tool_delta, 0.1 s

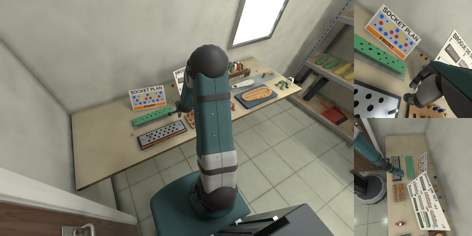R 12 725 601, -1 100 2, -16 -3 99, 8, tips 15 30 124, 16 64 125, 7 43 74. Base. Head -23 52. Camera 1621, 0 79 62, 100 0 0

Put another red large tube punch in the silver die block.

R446525505500499511499t500500500i500499500m500500500 B500500500 E501500
